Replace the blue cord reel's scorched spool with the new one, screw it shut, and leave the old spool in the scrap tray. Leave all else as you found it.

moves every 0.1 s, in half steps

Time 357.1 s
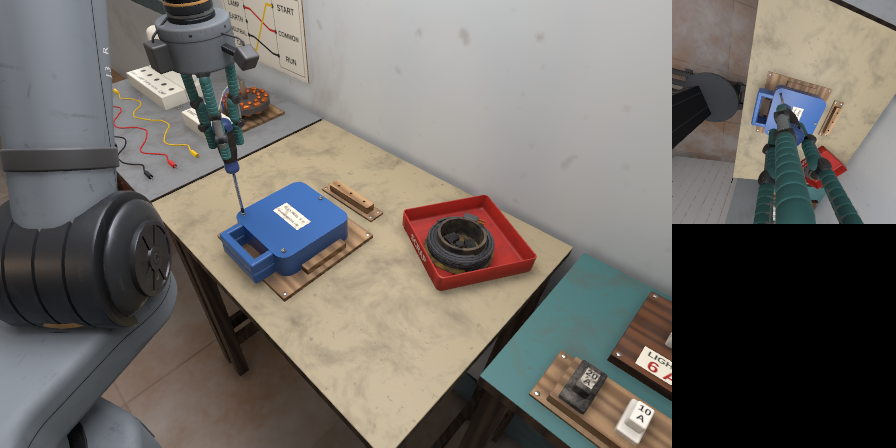C543 R449585398501600502481498598036e447493342

hold
hold
hold
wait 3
R498506501500544500500
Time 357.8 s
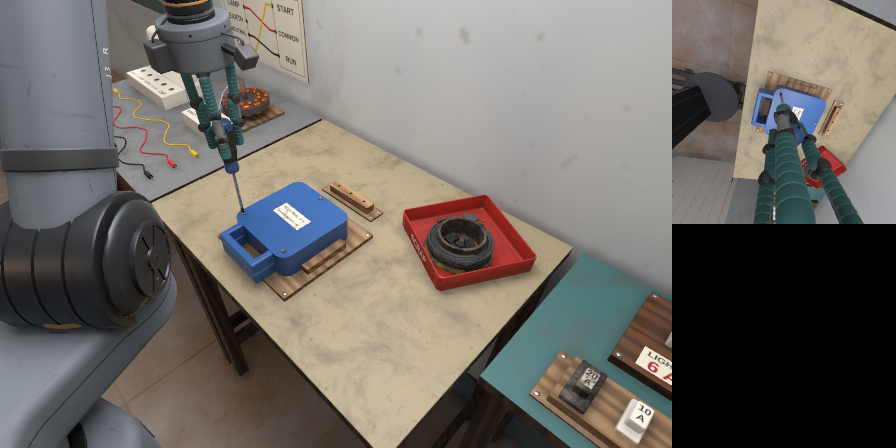C543 R449585398501600502485498599036e447493342

R494508502500588500500
R492508503499606498500
R494508505500606500500
R496508505500608500500
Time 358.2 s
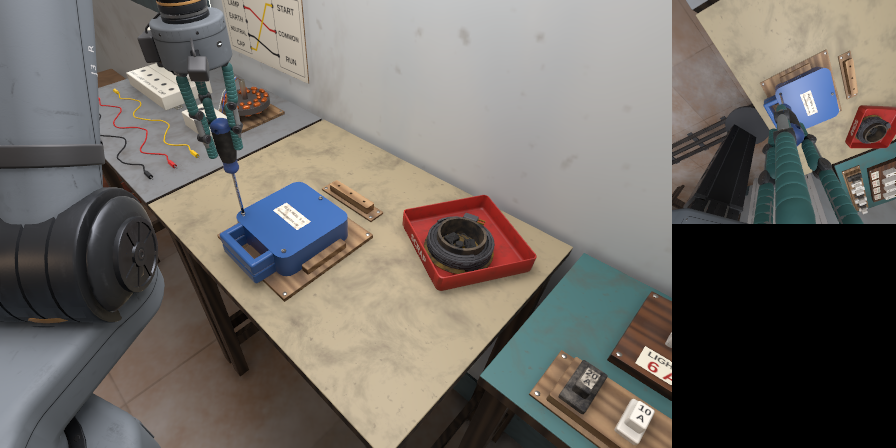C543 R447585399502600501558498581036e444493343

R498508507500608500500
R498508507500608500500
R498508507500608500500
R499508508500608500500
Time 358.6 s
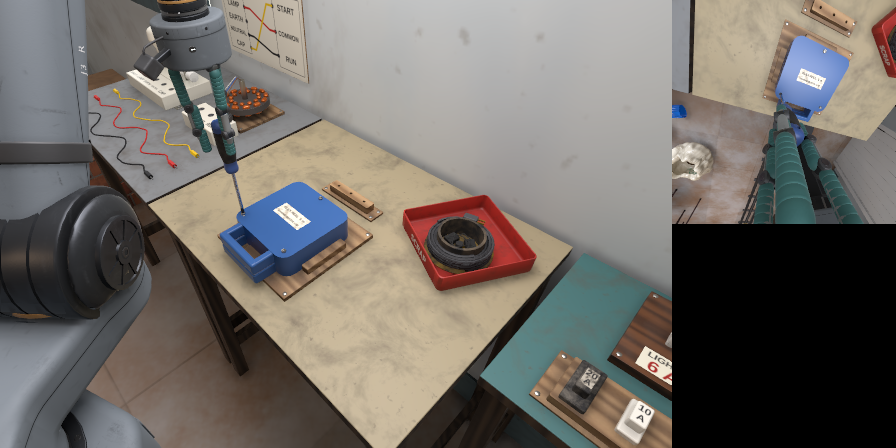C543 R447585400502600499599498515036e442493345

R500508507500610500500
R501508509500608500500
R503508508502608499500
R505508506502608499500
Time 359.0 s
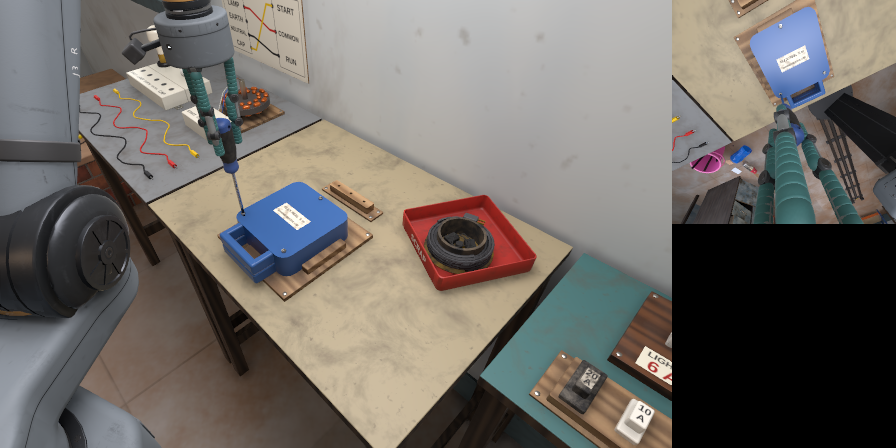C543 R447585401501600498580498440036e440494347

R505508506500608500500
R506508505500608500500
R505508504502608499500
R505508504502608499500
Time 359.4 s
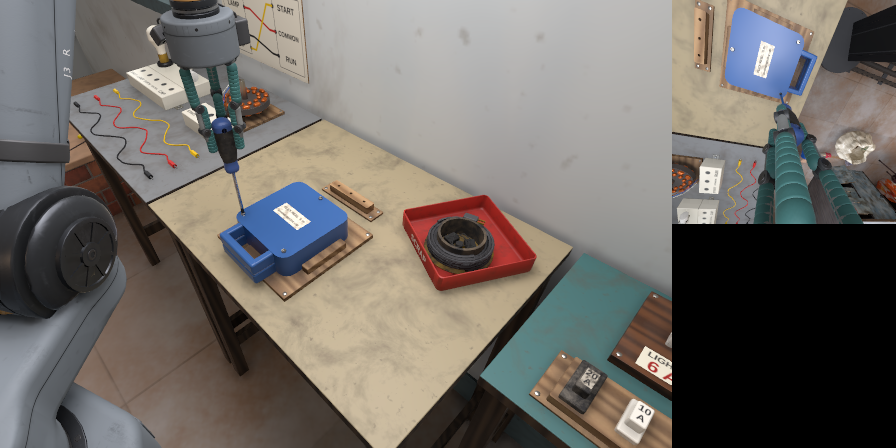C543 R448585401499600498512499401036e439495348

R507508502500608500500
R507508502500606500500
R506508501500608500500
R503508498500608497500
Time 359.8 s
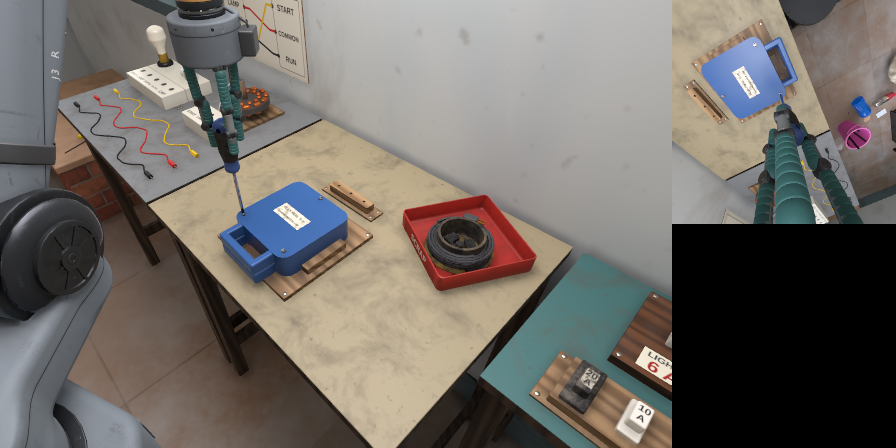C543 R450585401498600499438498422036e438495348

R503508498500608497500
R503508498500608500500
R503506498500600500500
R500498500500556500500
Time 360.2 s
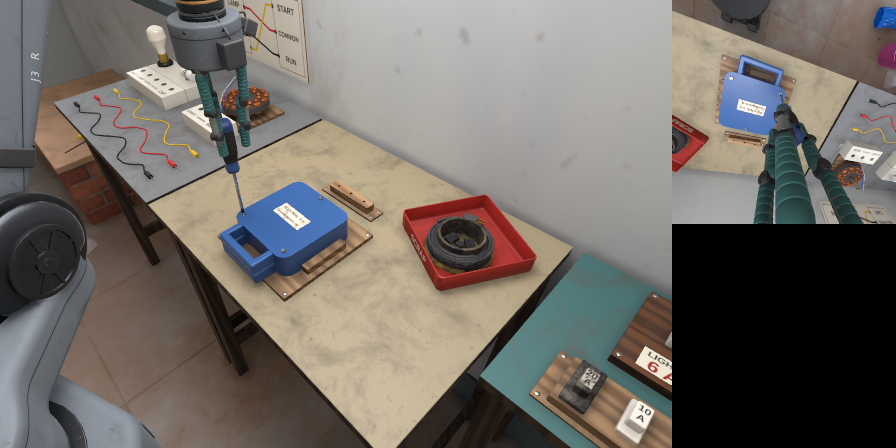C543 R451585400498600501402498482036e436495346

R500492503502504499500
R499490506502448499500
R499494506501408502500
R496498505501390502500
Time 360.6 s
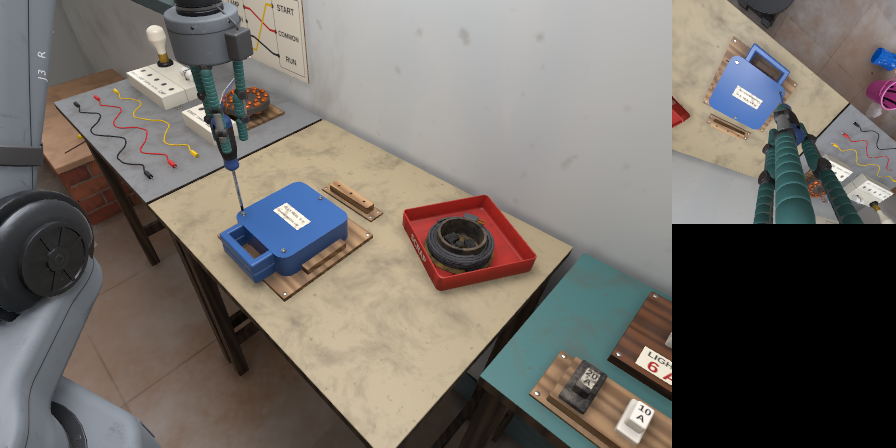C543 R450584401498600500420499440036e437494347

R496500505501386502500
R492500503501386502500
R494500502501388502500
R493500500501386502500
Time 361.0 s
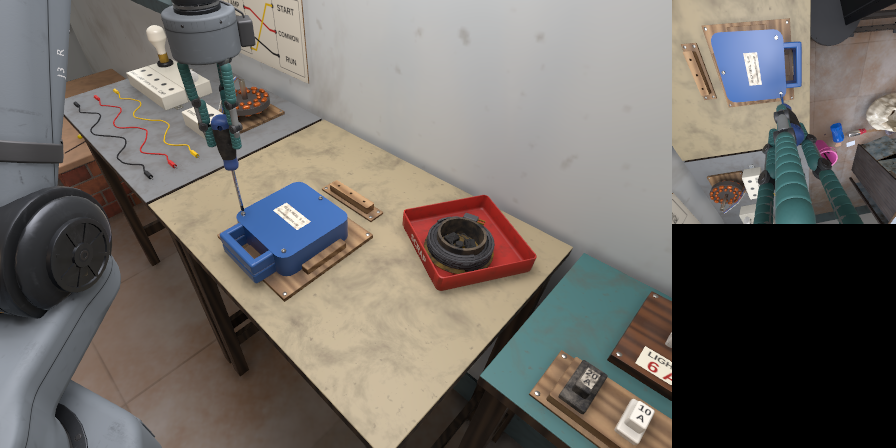C543 R449584402499600499493499400036e439495348

R494500499500386500500
R493500498500386500500
R492500496501384502500
R495500496501386502500
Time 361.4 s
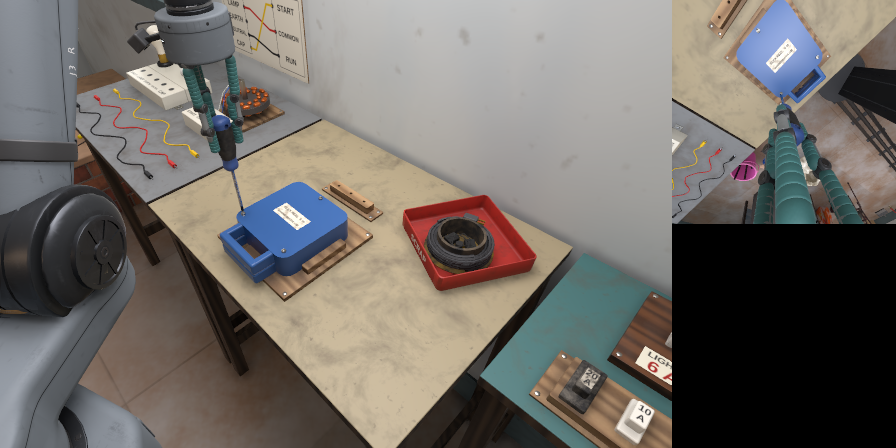C543 R447584401500600499571499430036e440494347

R496498495500388500500
R498498494500388500500
R500500493500386500500
R501500492498384501500
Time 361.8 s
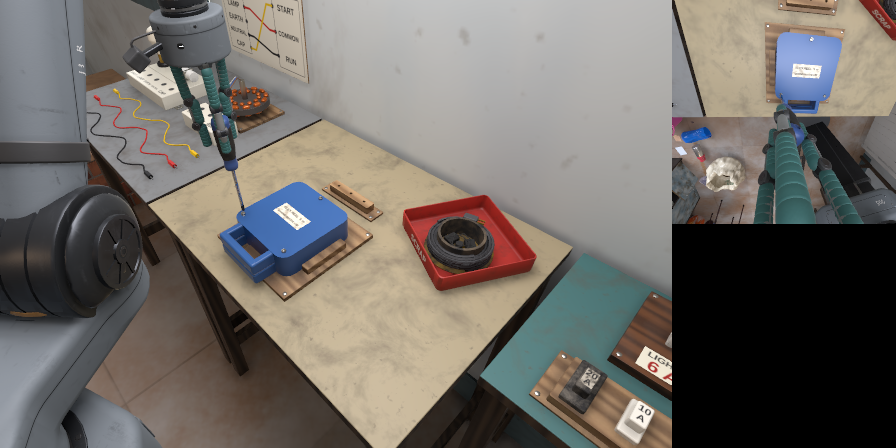C543 R447584400502600500600498507036e441493345

R501500492498384501500
R502500493500386503500
R504500495501388502500
R504500495501386502500
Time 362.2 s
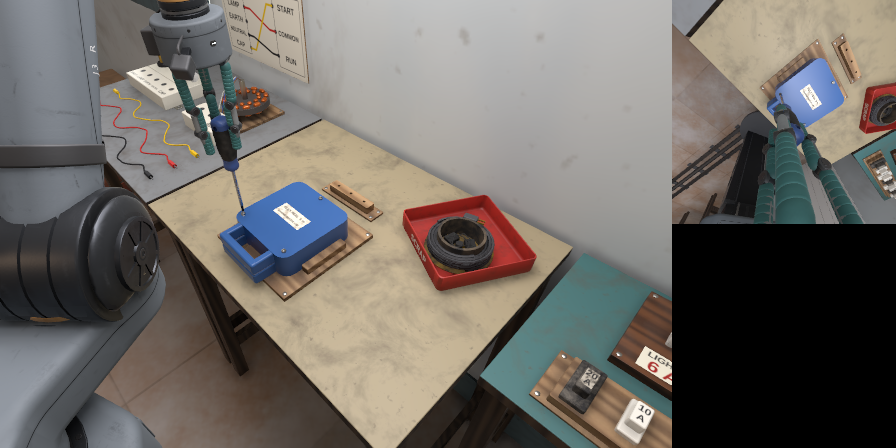C543 R448584399502600501560498580036e444493343

R505500496500388500500
R506500498500388500500
R507500500500394500500
R504504499500434500500
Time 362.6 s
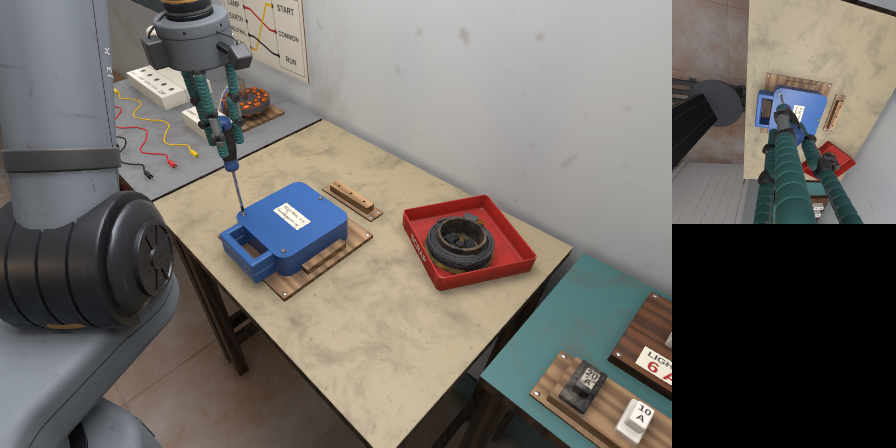C543 R449584398501600502486498599036e447493342

R502506499500476500500
R500508500
R500508500
hold
